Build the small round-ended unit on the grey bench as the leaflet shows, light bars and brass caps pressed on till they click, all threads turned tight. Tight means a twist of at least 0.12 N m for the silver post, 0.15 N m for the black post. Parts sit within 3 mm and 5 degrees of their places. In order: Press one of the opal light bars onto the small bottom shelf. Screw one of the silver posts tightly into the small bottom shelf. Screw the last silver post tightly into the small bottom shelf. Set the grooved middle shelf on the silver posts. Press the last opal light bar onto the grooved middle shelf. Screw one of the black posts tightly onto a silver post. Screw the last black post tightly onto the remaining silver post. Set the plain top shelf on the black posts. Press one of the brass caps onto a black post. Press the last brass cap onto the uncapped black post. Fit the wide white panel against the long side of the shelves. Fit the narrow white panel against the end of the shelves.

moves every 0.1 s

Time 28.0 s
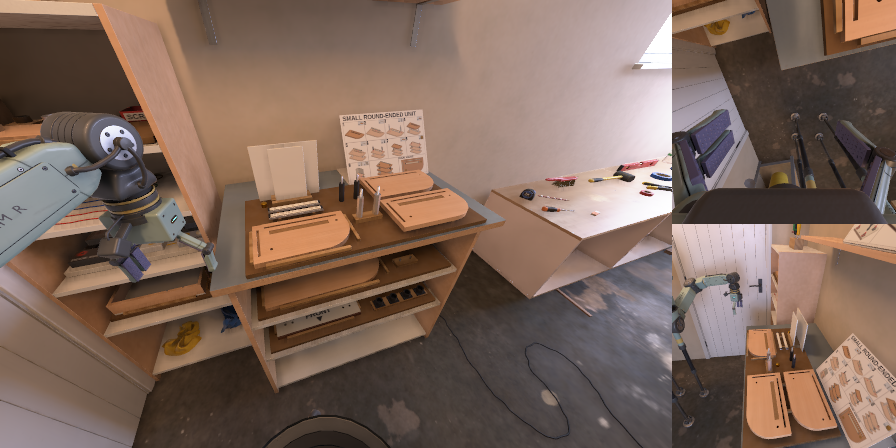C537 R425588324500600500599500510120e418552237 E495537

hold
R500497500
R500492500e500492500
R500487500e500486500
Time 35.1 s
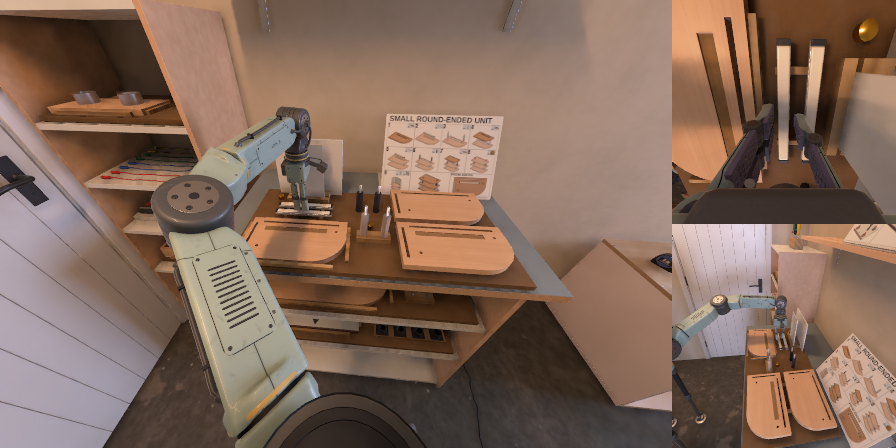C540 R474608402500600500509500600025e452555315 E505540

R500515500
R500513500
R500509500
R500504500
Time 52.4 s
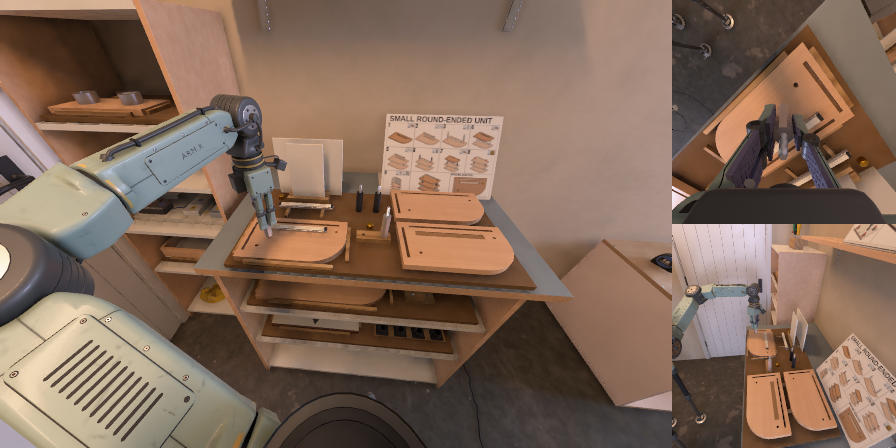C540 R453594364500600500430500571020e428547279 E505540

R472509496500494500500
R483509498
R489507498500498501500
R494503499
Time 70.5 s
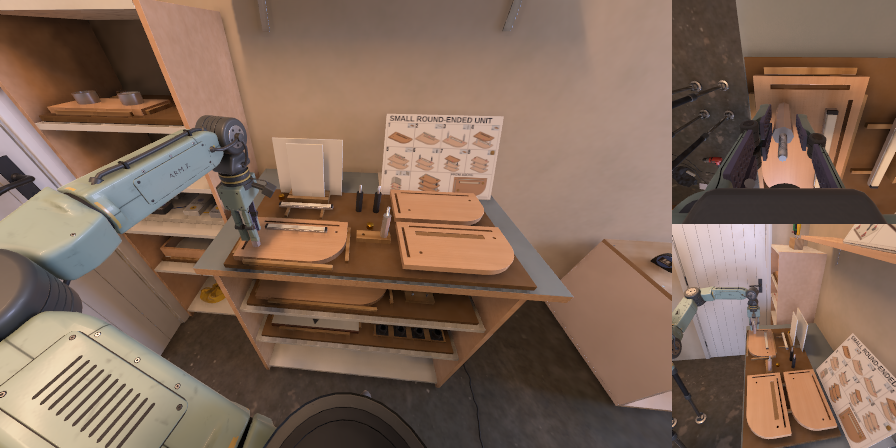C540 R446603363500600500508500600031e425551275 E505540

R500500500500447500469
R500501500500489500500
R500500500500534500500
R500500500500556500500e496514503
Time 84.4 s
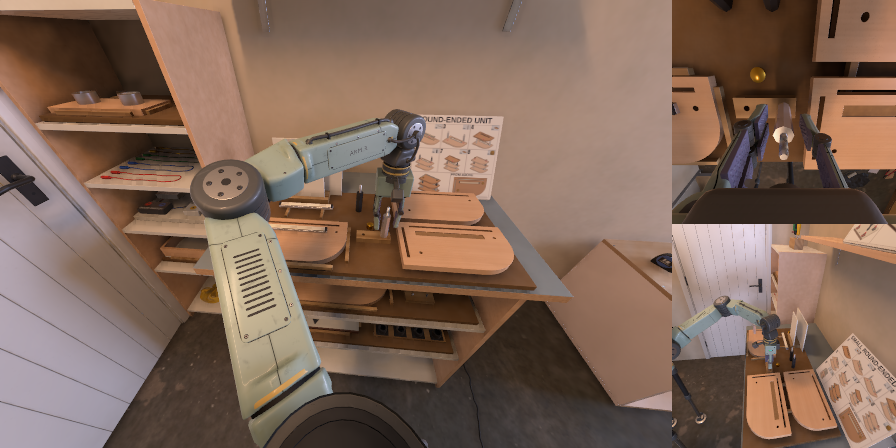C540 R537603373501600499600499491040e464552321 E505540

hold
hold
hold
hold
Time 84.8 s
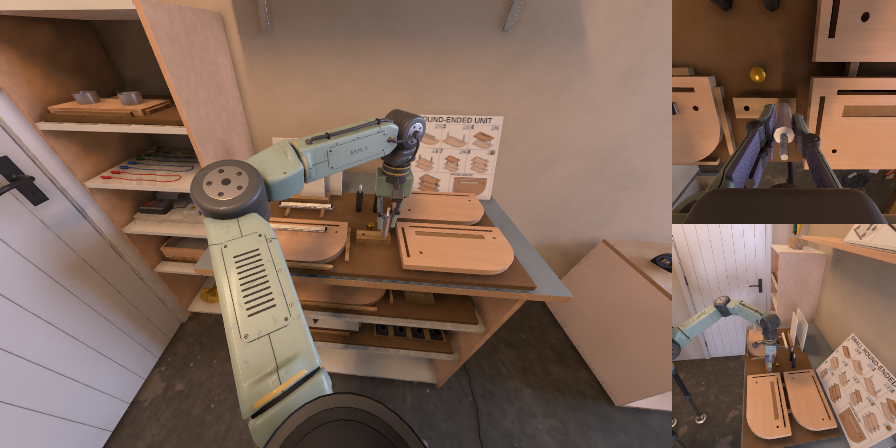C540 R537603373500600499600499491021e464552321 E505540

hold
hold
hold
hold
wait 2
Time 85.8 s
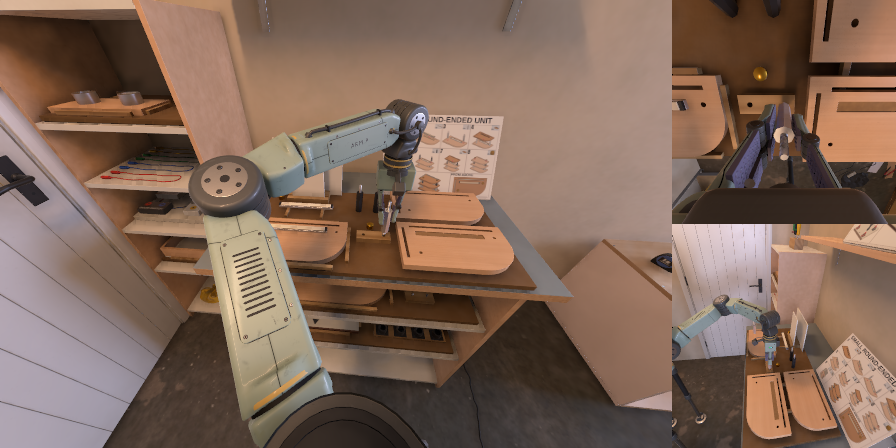C540 R537598373501600500600499491020e464550321 E505540

R494482501500490501500e501486494
R488487501500480500500e495497496
R479495502500467500500e486505494
R473499503500457500500e483500489
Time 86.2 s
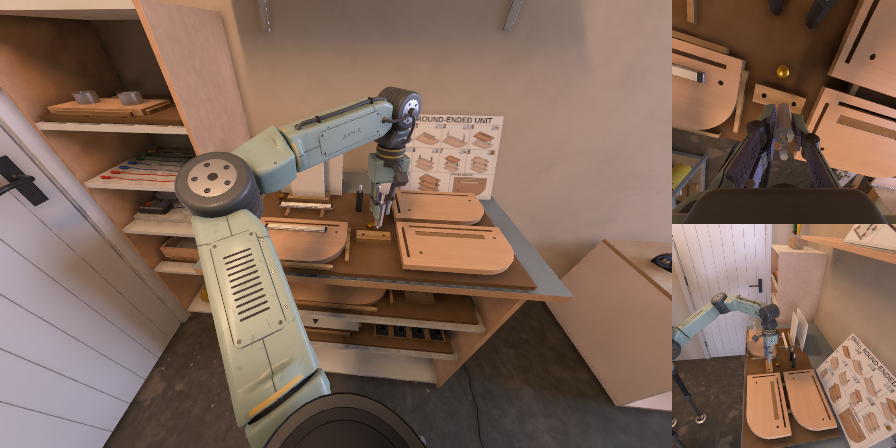C540 R530593374500600500596500529020e462548318 E505540

R471501503500452500500e482501489
R471501503500451500500e482504490
R470502503500451500500e483499488
R470501503500451500500e484497487
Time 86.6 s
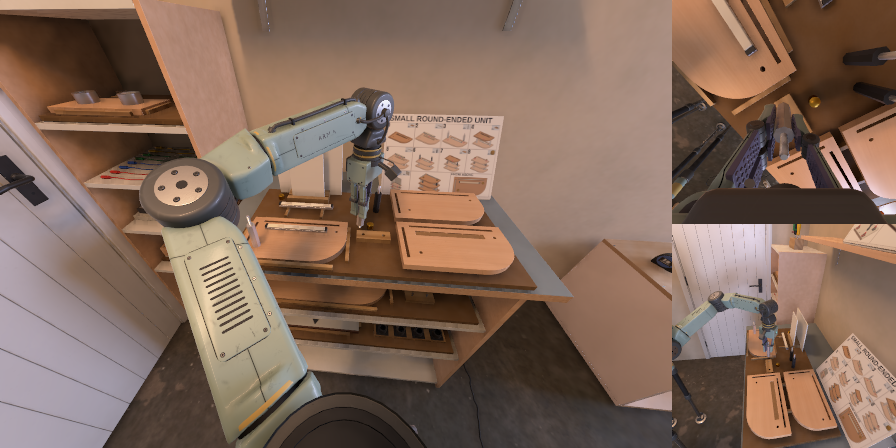C540 R518593375500600500552500585020e455548313 E505540

R471502503500452500500e484504490
R472504503500453500500
R475506503500456500500
R478507502500460500500
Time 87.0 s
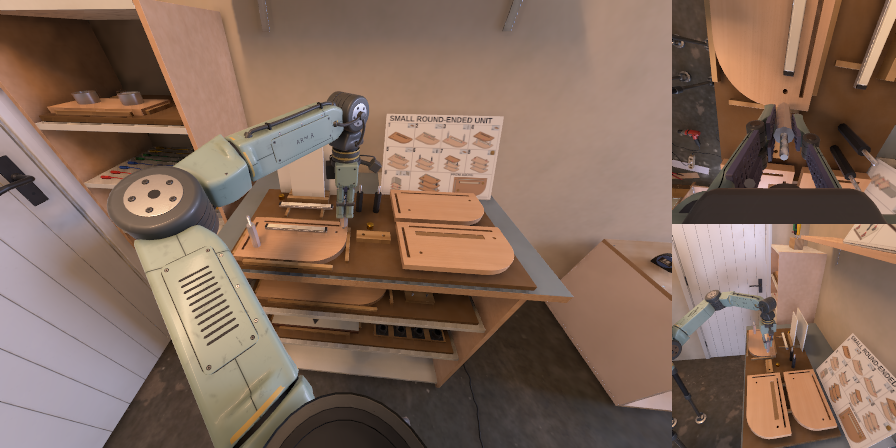C540 R507595376500600500495500600020e449549309 E505540

R483507501500470500500
R489505501500480501500
R495502501500490501500
hold
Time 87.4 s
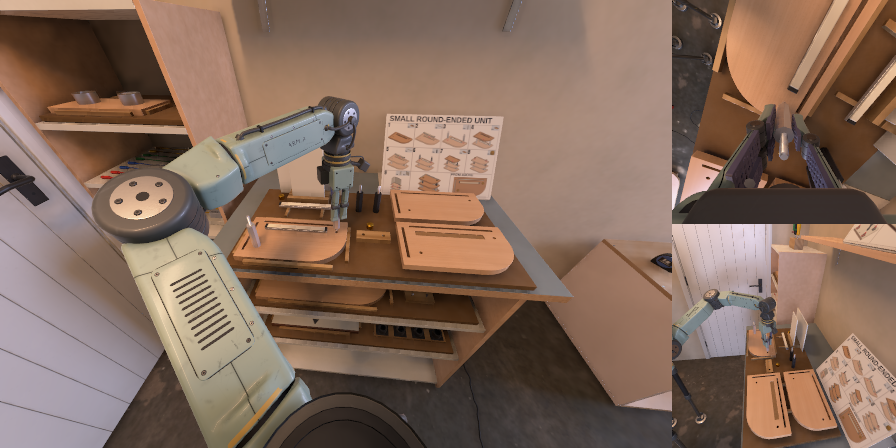C540 R502597377499600500463500593020e446548307 E505540

hold
hold
R500500500500497499500e500497498
R500502500500493499500
R499503500500491499500
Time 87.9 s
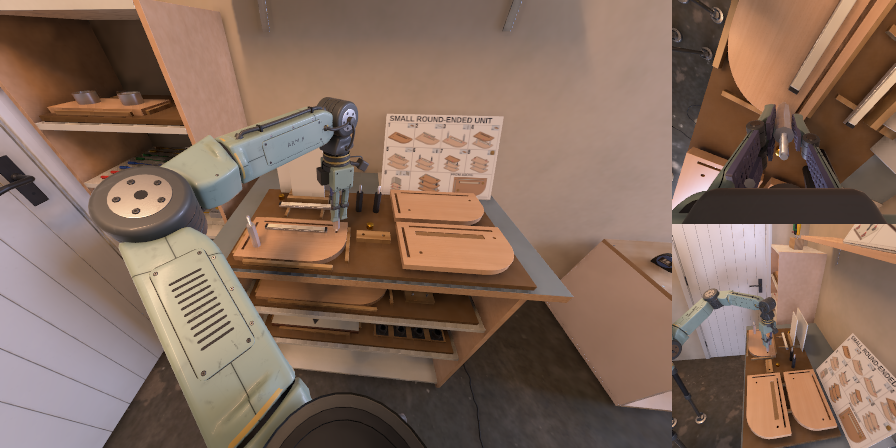C540 R502598377500600500456500590020e446547306 E505540

R500504500500492500500
R500504500500495500500
R500504500
R500504500
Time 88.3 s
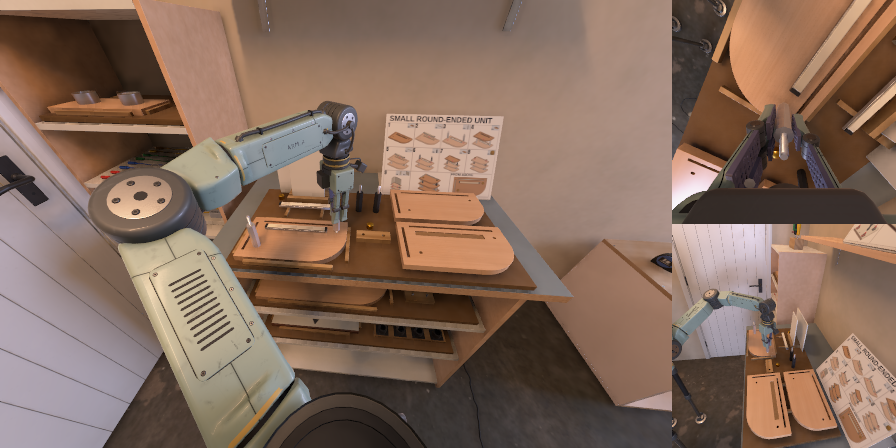C540 R502600377500600500451500587020e446548306 E505540

R500505500
R500504500
R500503500
R500501500
hold
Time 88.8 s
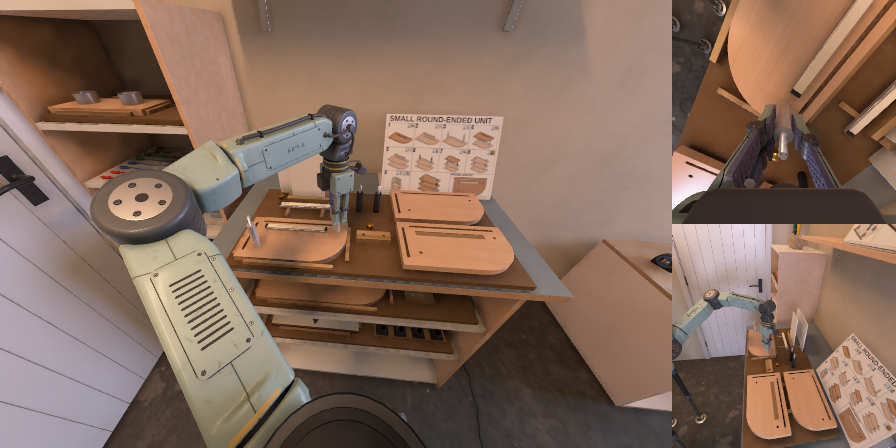C540 R502601377500600500451500587020e446549306 E505540

hold
R500501500500524500500e498506501
R500501500500549500500
R500501500500559500500e496516505
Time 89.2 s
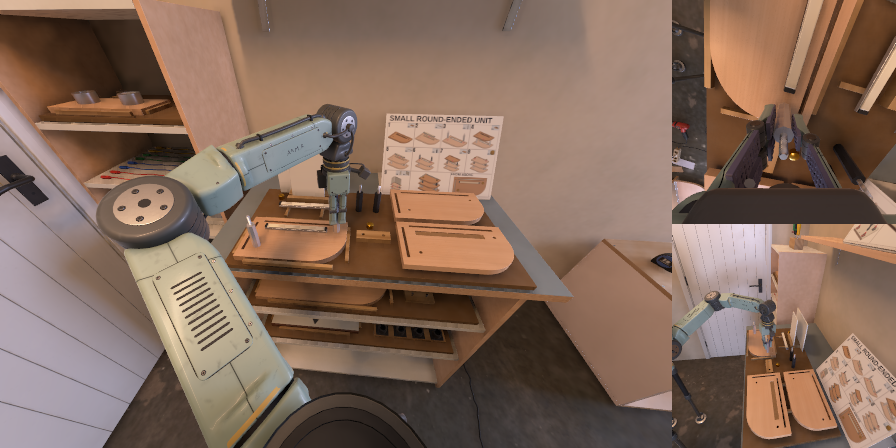C540 R502601377500600500494500600020e445551307 E505540

R500501500501561500500
R500501500501561500500e497514504
R500501500501560500500
R500501500500560500500e498514504
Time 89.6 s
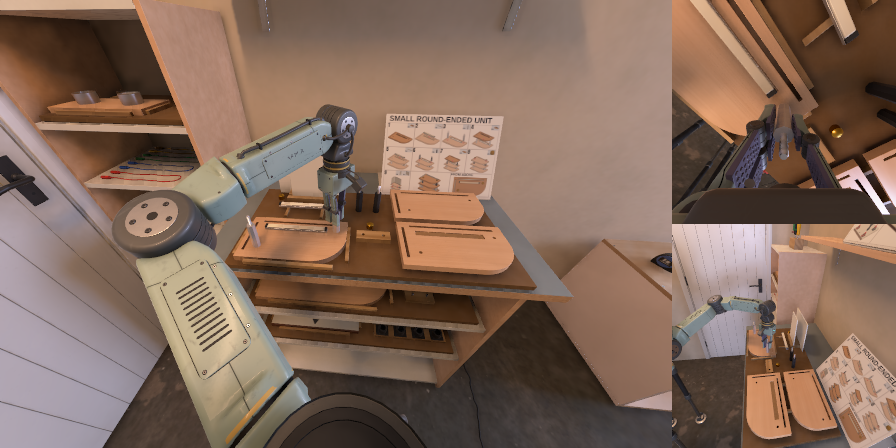C540 R502601377500600500574500567020e444557309 E505540

R500501500500559500500
R500501500501560500500e499510503
R500501501500560500500e499501499
R500501501500559500500e499498498
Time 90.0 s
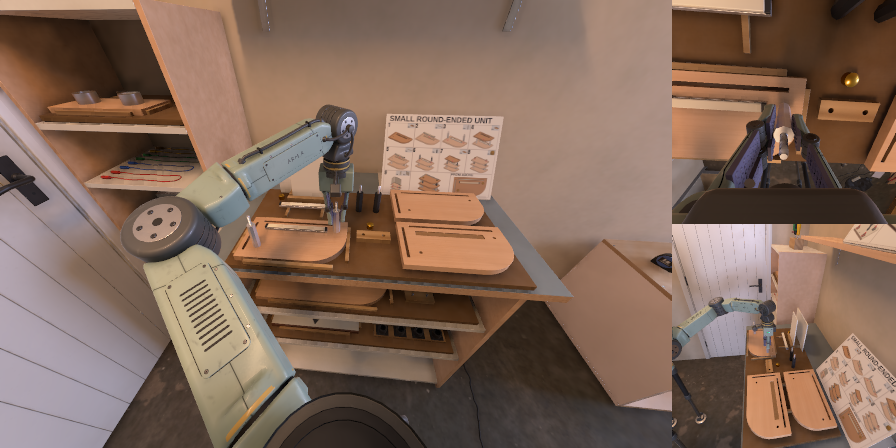C540 R502601377500600500600500497020e444561310 E505540

R500501501501560500500e499502500
R500501501501560500500e499502500
R500501501500559500500e500498499
R500501501500559500500e500500500
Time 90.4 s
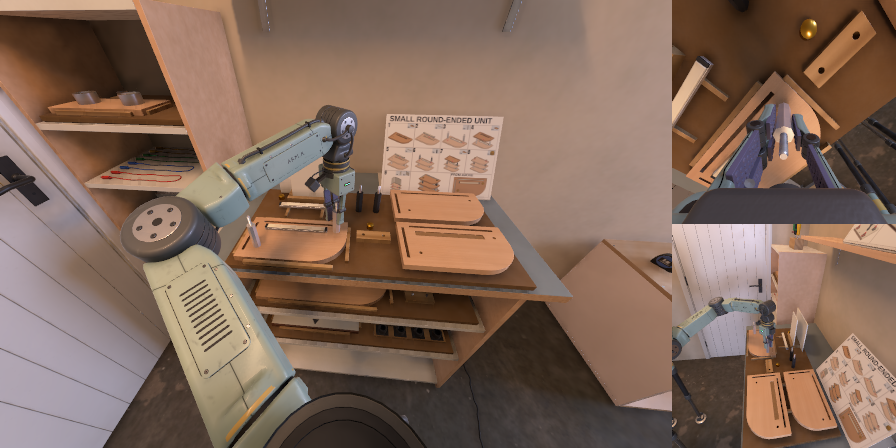C540 R502601377500600500552500415020e444561310 E505540

R500501501501560500500e499506501
R500501501501560500500e499498498
R500501501501560500500e500497499
R500501501501560500500
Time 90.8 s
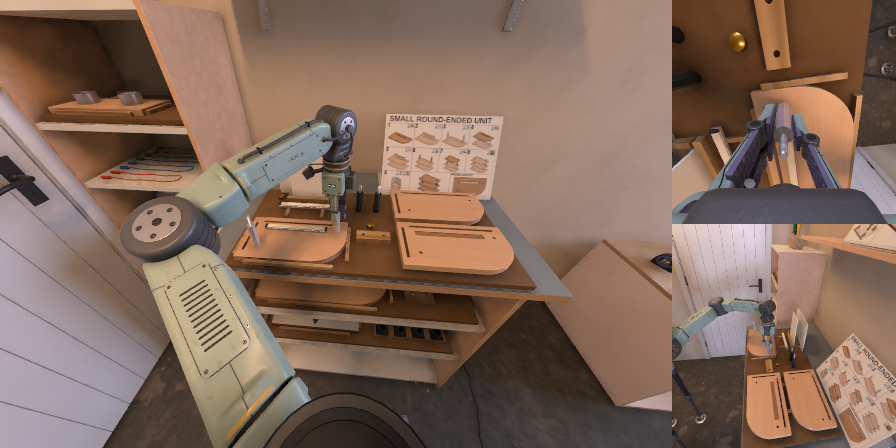C540 R502601377500600500467500406020e444561310 E505540

R501501501501560500500e499500499
R501501501501560500500e500495498
R501501501501559500500e499502500
R501501501500560500500e499498498
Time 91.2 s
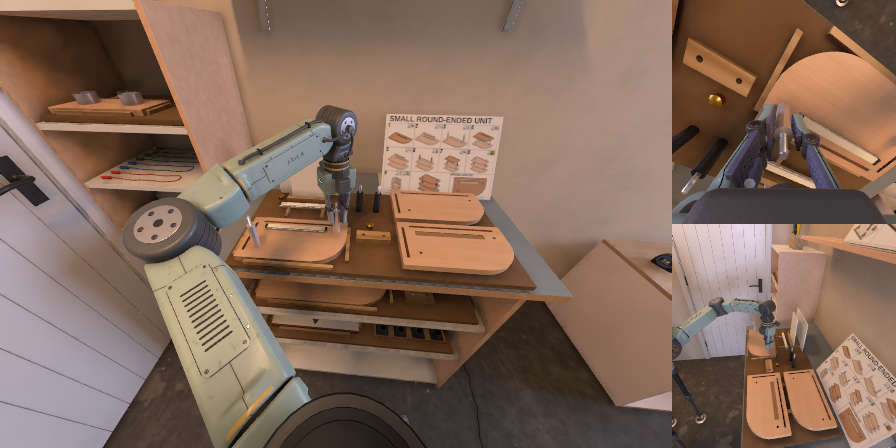C540 R502602377500600500406500466020e444562311 E505540

R501501500500559500500e500496498
R500501500500559500500e499504500
R500501500500556500500
R501501500500536500500e499508502
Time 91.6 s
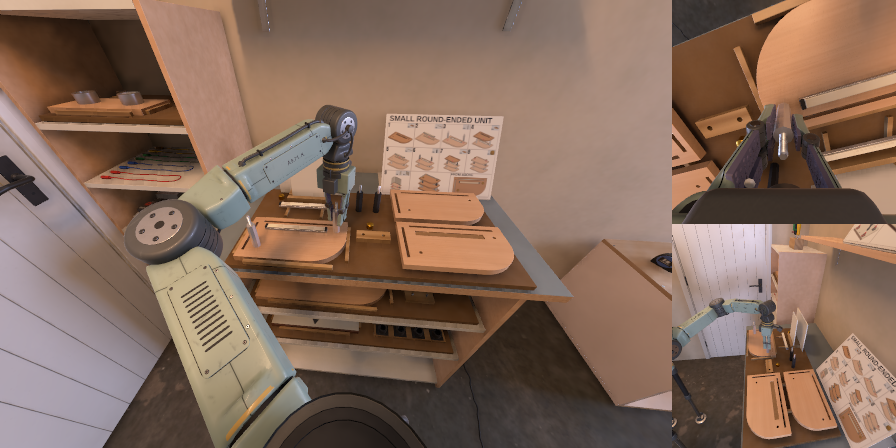C540 R502601377500600500408500538020e444562311 E505540

R501501500500514500500
hold
hold
R500500500
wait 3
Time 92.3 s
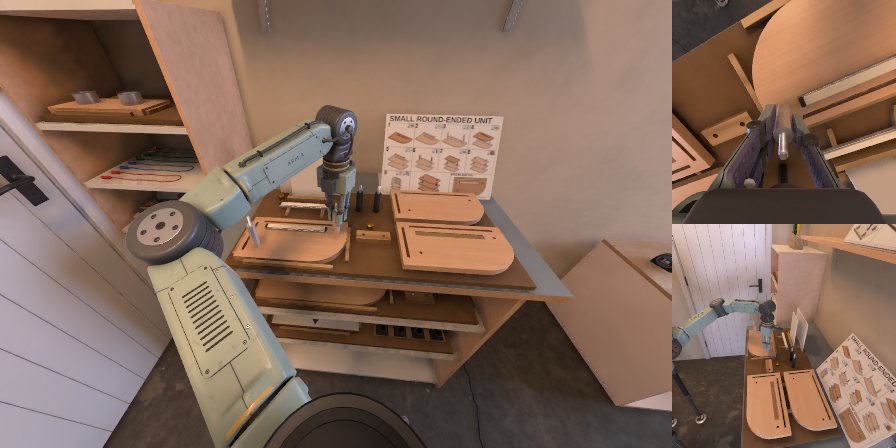C540 R502602377500600500413500549020e444563311 E505540

R500500500500475500511
R500501500500450500500e500491497
R500501500500440500500
R500500500500440500500e500487495
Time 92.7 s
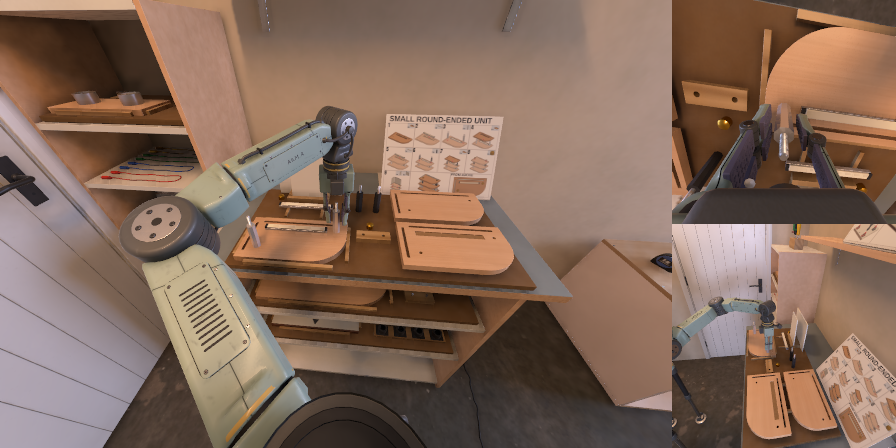C540 R502602377500600500400500494031e444561310 E505540

R500500500500440499500e501486495
R500500500500441500500
R500500500500439500500e502486495
R500500500500440500500e503483495
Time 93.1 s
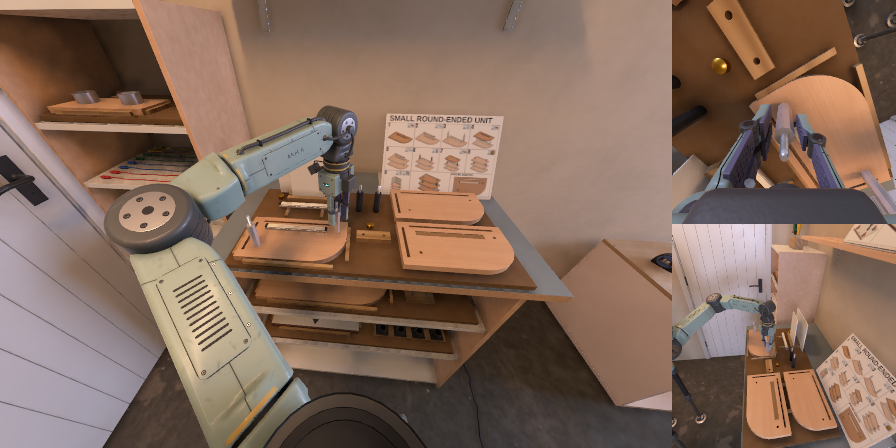C540 R502602377500600501452501412031e444554308 E505540

R500499500500440499500e503484495
R500500500500440499500e500496498
R500500500499439499500
R500500500499440499500e500502501
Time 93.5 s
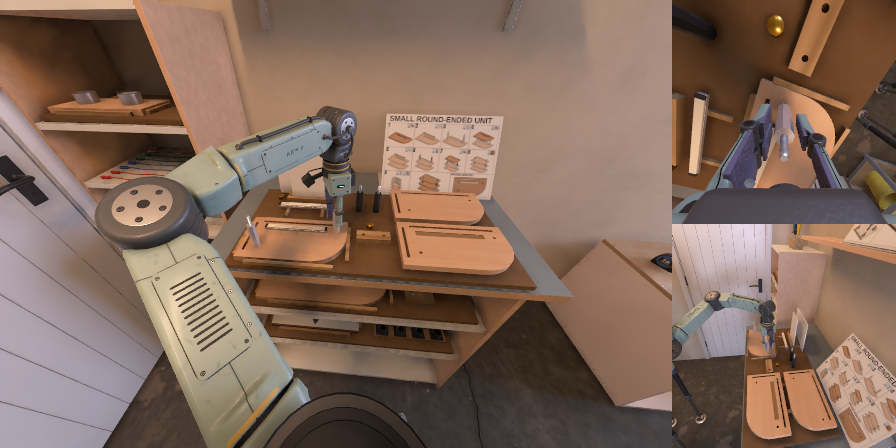C540 R502602377501600500527500404031e445551307 E505540

R500500500500439500500e500501501
R500500500500440500500
R500500500499441500500e500502501
R500500500499440500500
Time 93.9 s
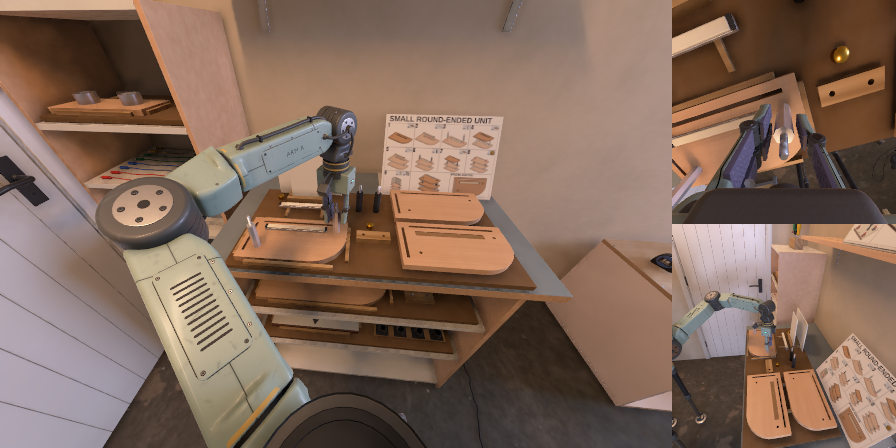C540 R502602377501600500592500461031e445551307 E505540

R500501500500439500500e500501501
R500500500500439500500
R500500500500439499500e500500500
R499500500499440500500e500503501
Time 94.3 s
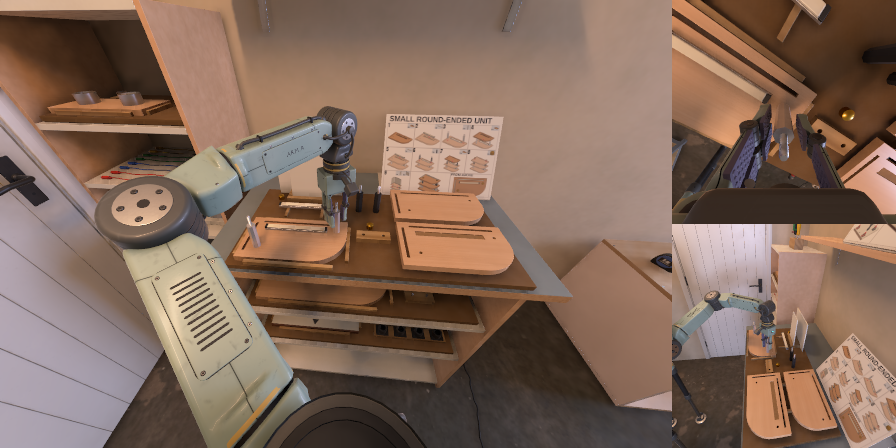C540 R502602377501600500582499557031e445551307 E505540

R500500500499441500500
R500500500500439500500e500502501
R500499500500440500500
R500500500500449500469
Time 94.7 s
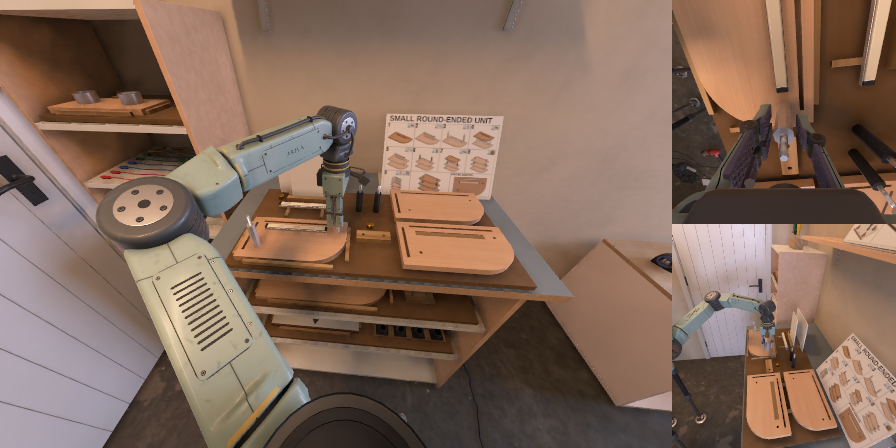C540 R502602377500600500509500600031e445551307 E505540

R500500500500489500500
R500500500500534500500e498508503
R500500501500555500500
R500500500500560500500e497514504
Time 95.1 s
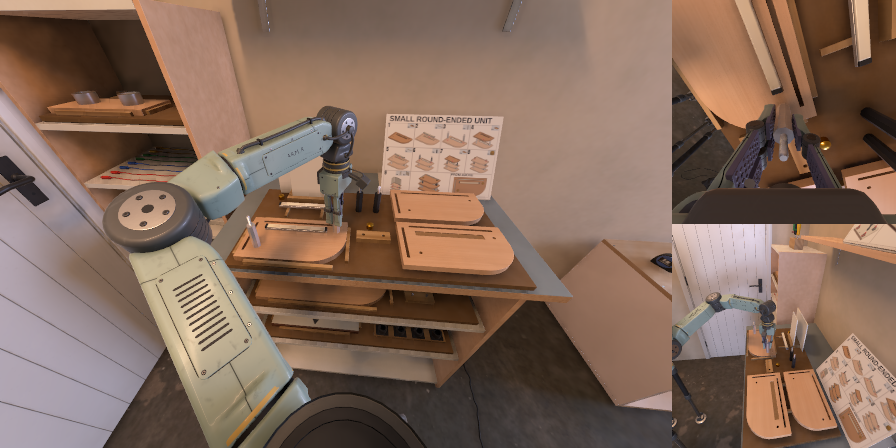C540 R502602377500600500542500591021e445554308 E505540

R500500500501562500500
R500500500501561500500e498513504
R500500500500559500500
R500500500500561500500e499512504
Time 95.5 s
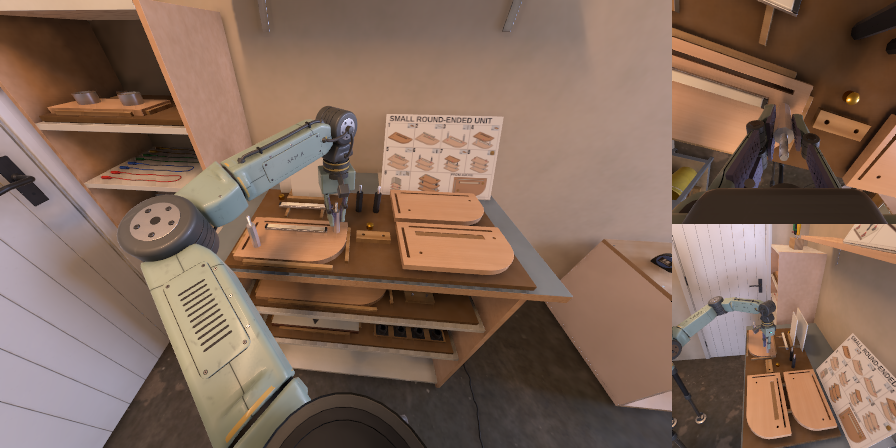C540 R502602377500600500599500513020e444560310 E505540

R500500500500560500500e500508503
R500500500500561500500e500498499
R500500500501560500500e500497499
R500500500501561500500e499503500
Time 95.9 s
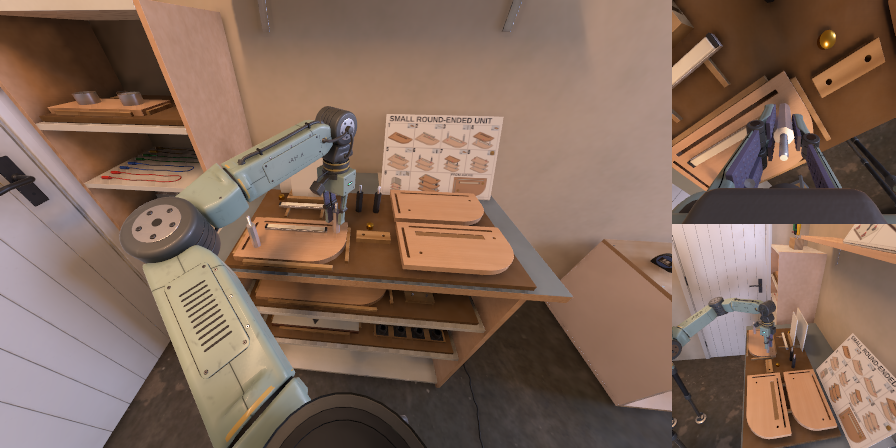C540 R502602377501600500579500439020e444561310 E505540

R500500500500561500500e500497499
R500500500501561500500e500497499
R500500500501560500500
R500500500501560500500e500500500
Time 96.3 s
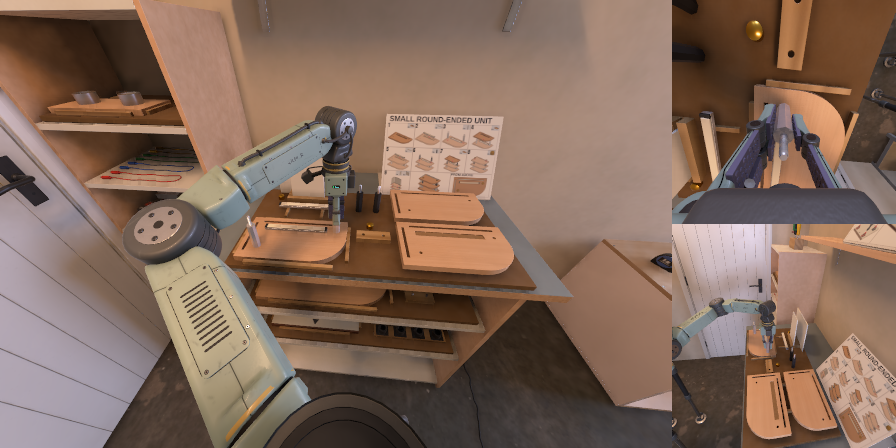C540 R502602377501600500502500400020e444562311 E505540

R500500500501561500500e500494498
R500500500501561500500
R500500501501559500500e500502501
R501500500501560500500e500494498
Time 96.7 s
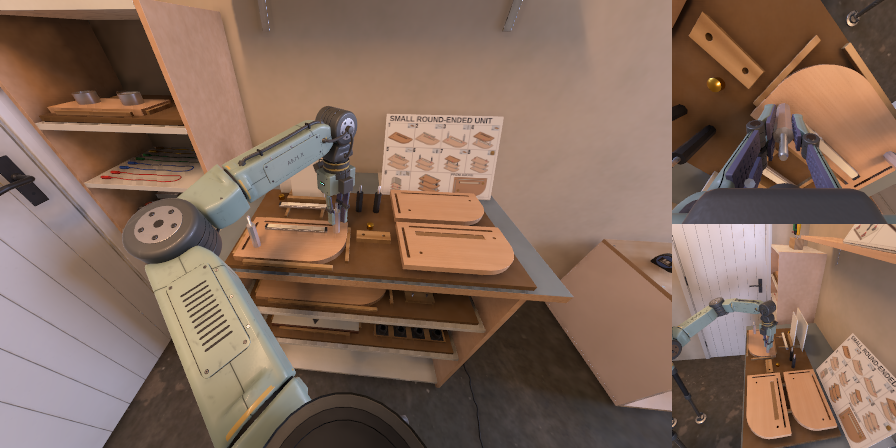C540 R502602377500600500423500436020e444562310 E505540

R500500500501560500500e499500499
R500500500501560500500e499508502
R500500500500559500500
R501500500500557500500e500510503
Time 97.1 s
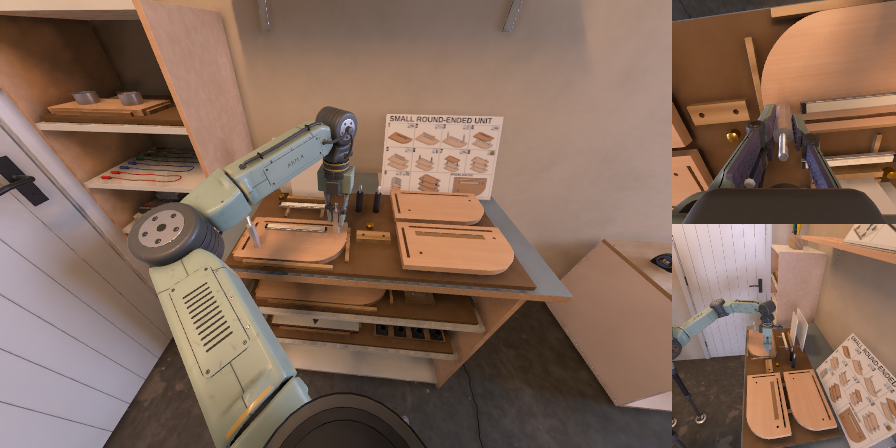C540 R502602377500600500402500520020e444564311 E505540

R501500500500536500500
hold
hold
hold
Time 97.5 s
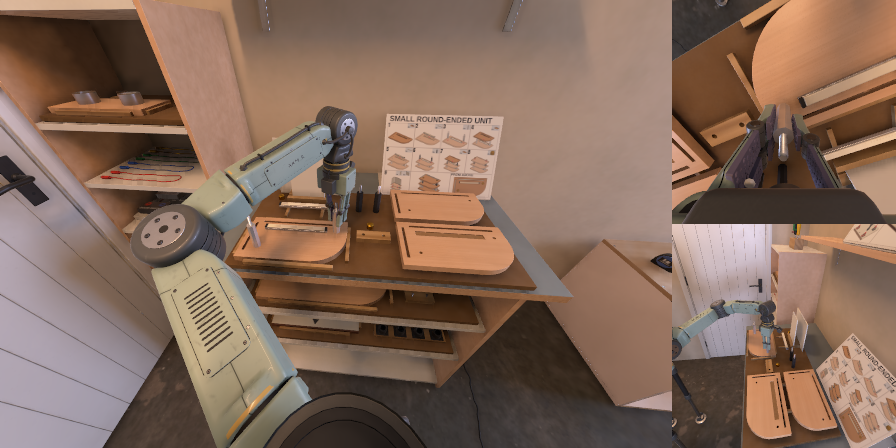C540 R502602377500600500413500549020e444565312 E505540

R500500500500475499511e499496498
R500500500500451499500
R500500500500441500500e500489496
R500500500499440500500
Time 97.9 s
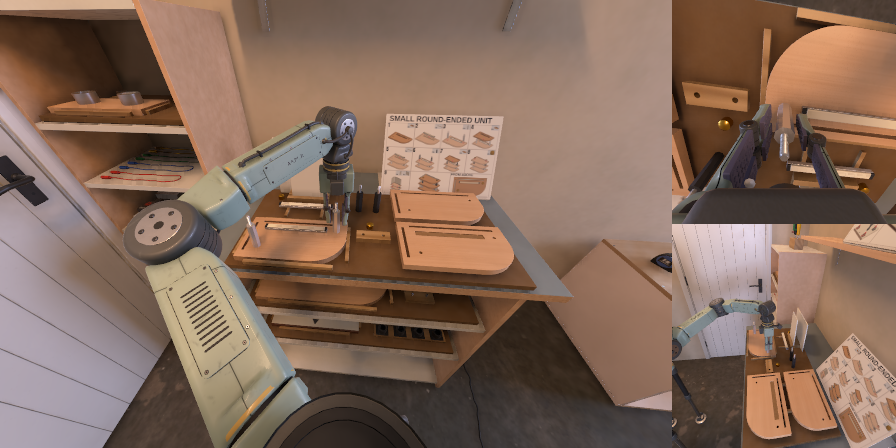C540 R502602377500600500402501483031e444562311 E505540

R500500500499439500500e501486496
R500500500500440500500
R500500500500438500500e501485495
R500500500500441500500
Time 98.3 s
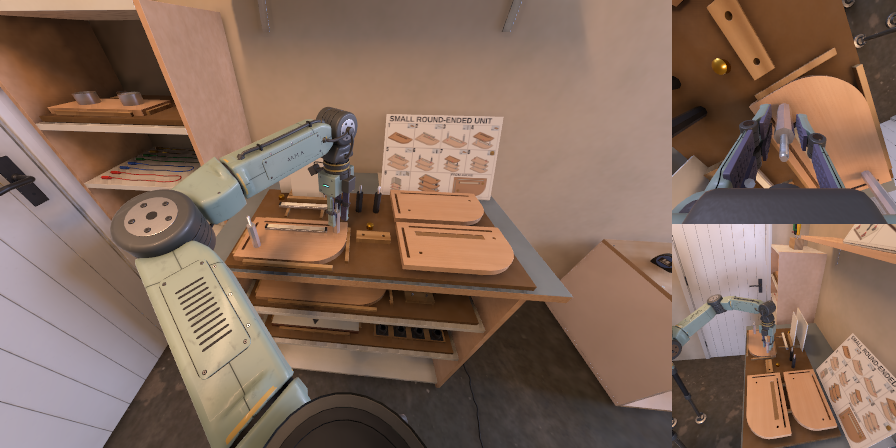C540 R502602377500600500451500413031e444557309 E505540

R500500500500440500500e502485495
R500500500500439499500e502484494
R500499500499440499500
R500500500499440500500e500501500
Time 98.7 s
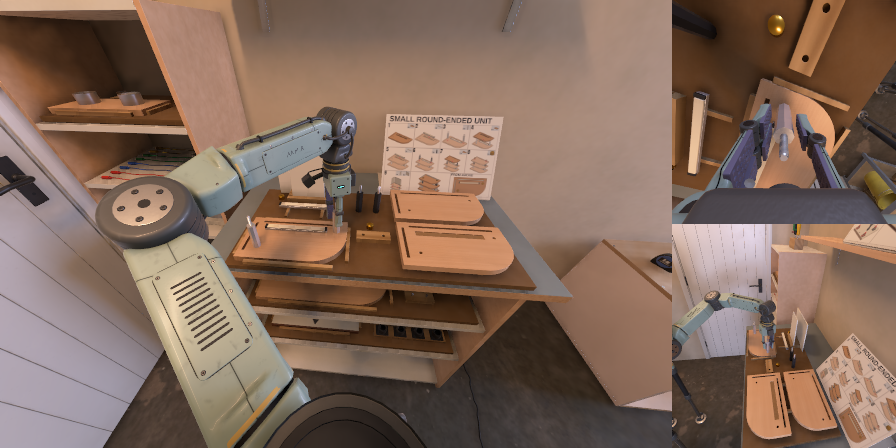C540 R502602377501600500538500408031e445551307 E505540

R500500500500440500500
R500500500500440500500e499502500
R499499500500439500500
R500500500499440500500e500500500
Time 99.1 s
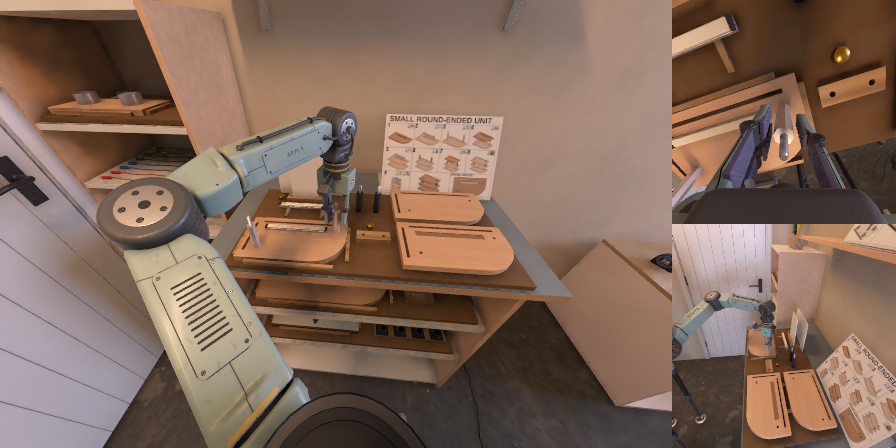C540 R502602377500600500596500471031e445552307 E505540

R500500500499439500500
R500500500500439500500e500499499
R500500500500441500500e498504500
R500500500500441499500
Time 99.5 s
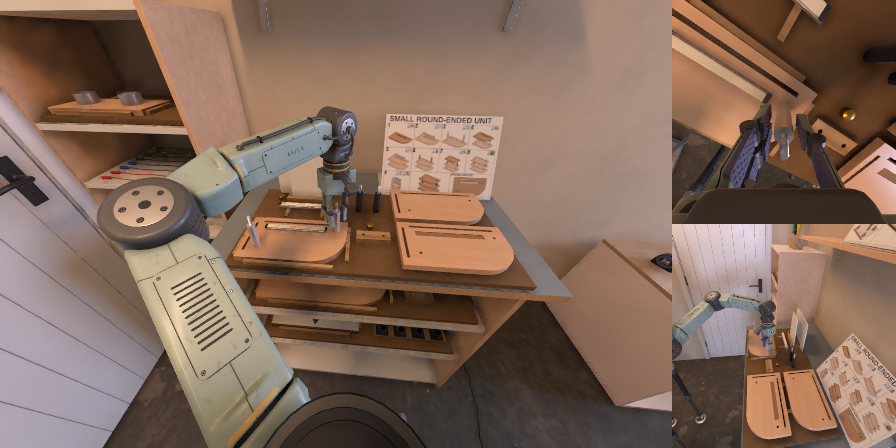C540 R502602377501600500583499556031e445552307 E505540

R500500500500440500500e500501500
R500500500500439500500
R500500500500439500500e500500500
R499500500499447500469e499503501
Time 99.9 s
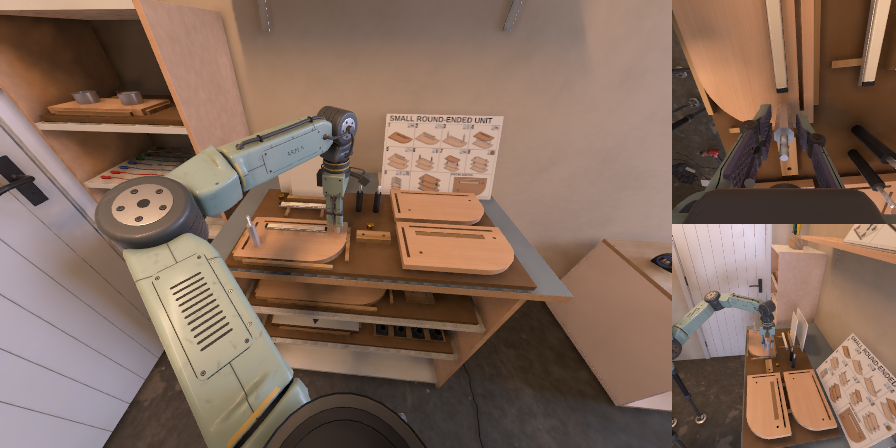C540 R502602377500600501519499598031e445551307 E505540

R500501500500489499500
R500501500500534500500
R500500500500556500500e498514505
R501500500500561500500
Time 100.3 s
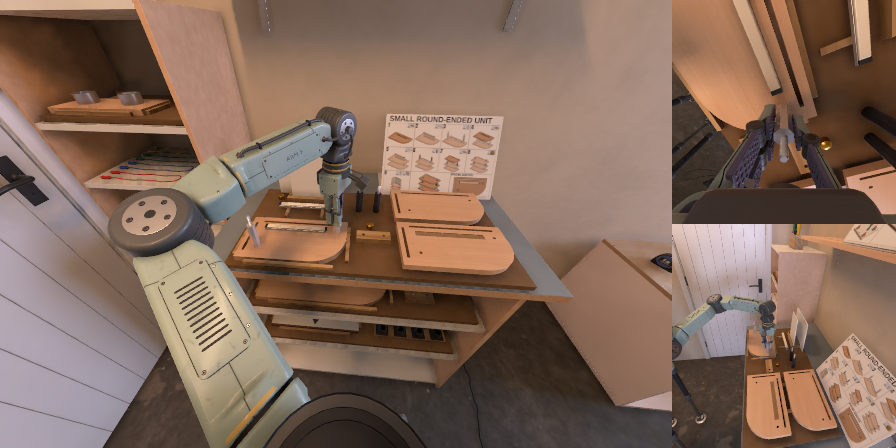C540 R502602377501600500543500590021e444556308 E505540

R501500500501560500500e499514505
R500500500501559500500
R500500500500560500500e500511504
R500500500500560500500e500500500
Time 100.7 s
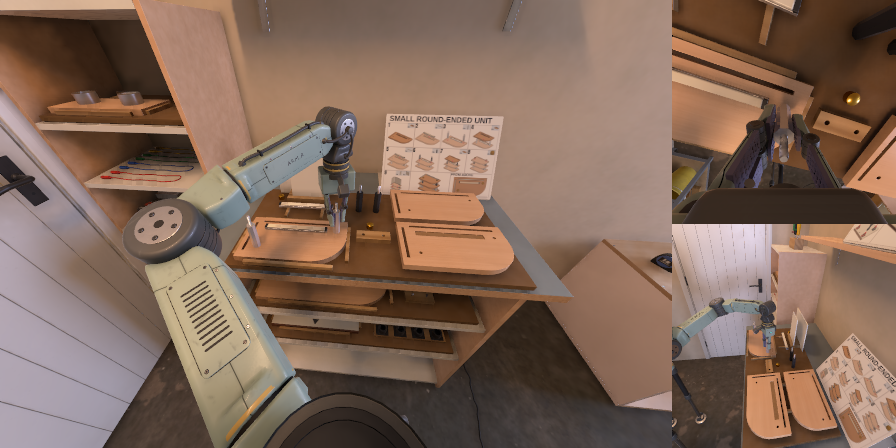C540 R502602377501600500599499513020e444562311 E505540

R500500500501561500500e500494498
R500500500501561500500
R500500500500561500500e500503501
R500500500500561500500e500495498
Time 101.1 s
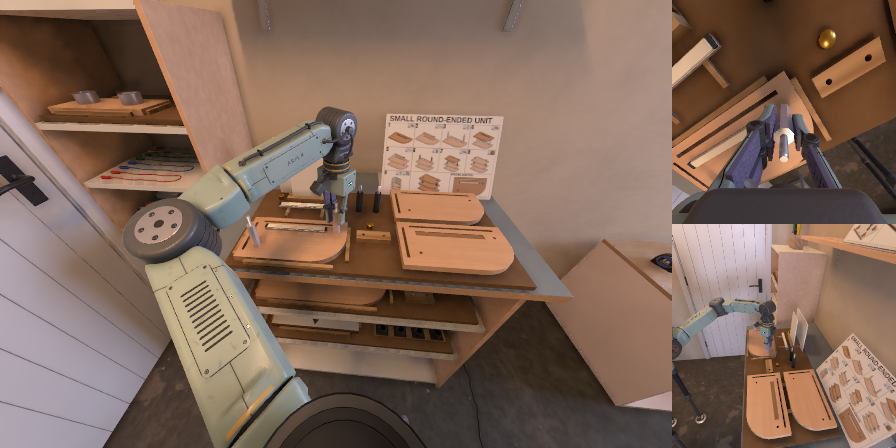C540 R502602377501600500571499430020e444562311 E505540

R500500500501559500500
R500500500501560500500e500505502
R500500500501561500500e499497498
R500500500501560500500e499497498
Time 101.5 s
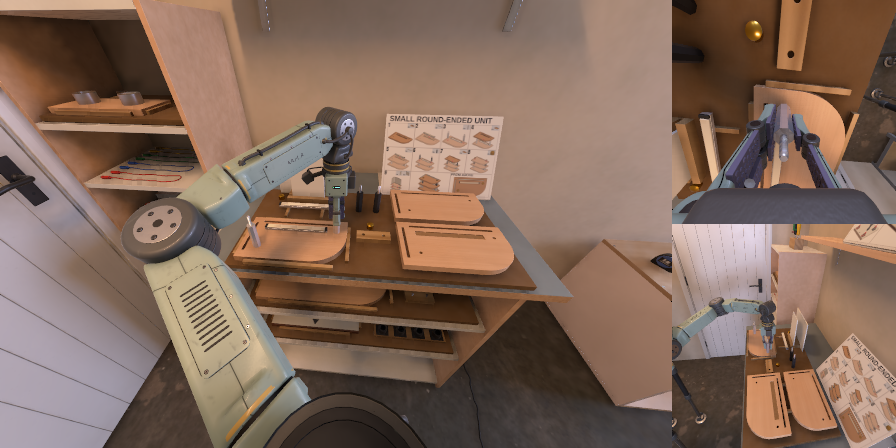C540 R502602377501600500502500400020e444562310 E505540

R500500501501560500500e500503501
R500500501501560500500e500497499
R500500501501560500500e499497498
R500500500501560500500e499503500
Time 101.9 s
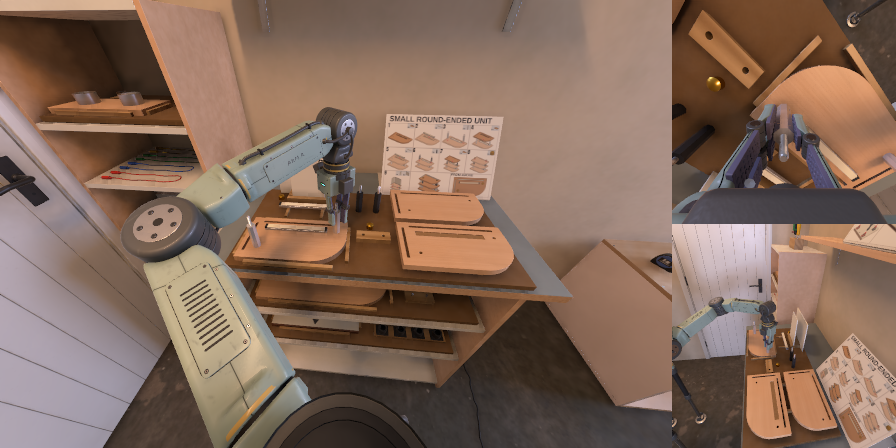C540 R502603377500600500417500445020e444561310 E505540

R500500500501562500500e499500499
R500500500501560499500e499497498
R500500500501561499500
R501500500500557500500e500508503
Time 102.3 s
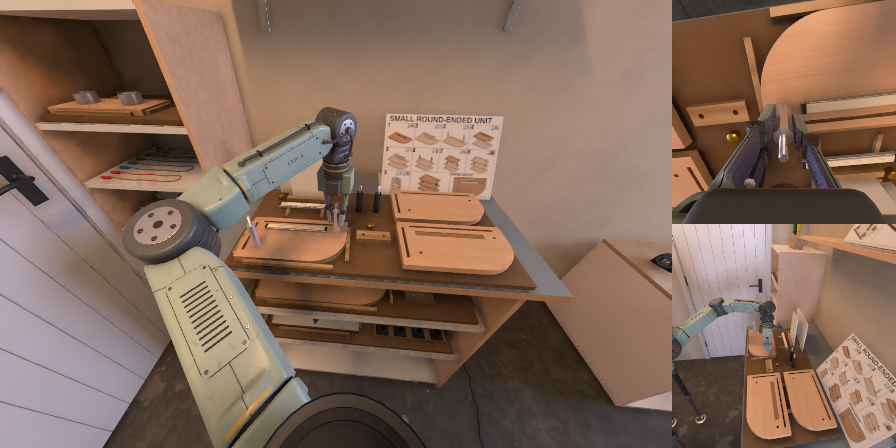C540 R502602377500600500405500530020e444562310 E505540

R501500500500535500500
hold
hold
hold
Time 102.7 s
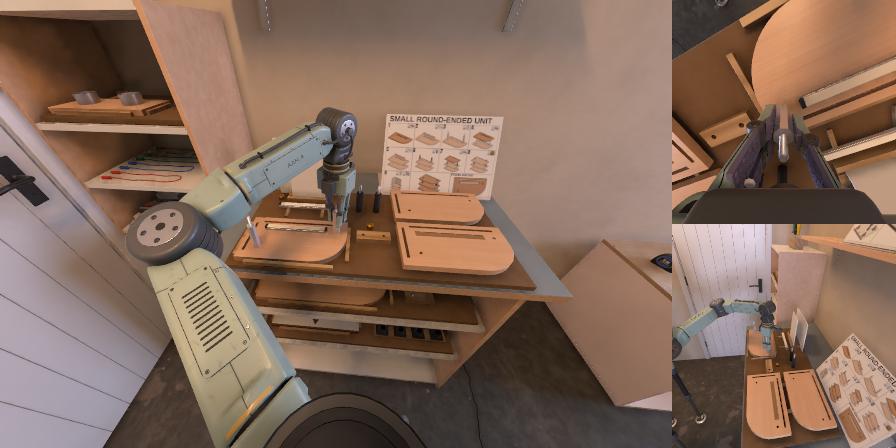C540 R502603377500600500413500549020e444563311 E505540

R501500500500475499511
R501500500500450499500e500491497
R500500500500439500500
R499499500499441500500e501486495
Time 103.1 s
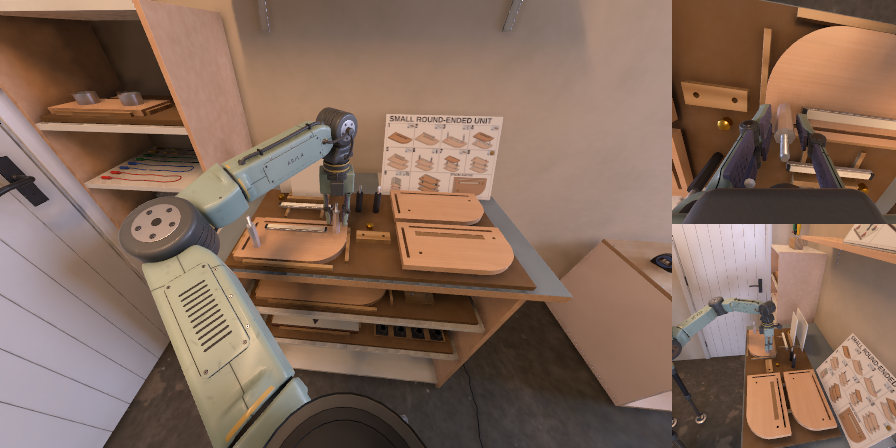C540 R502603377500600501400500495031e444561310 E505540

R500500500499439499500
R500500500500439500500e501485494
R500500500500439500500
R500499500500439500500e502484494
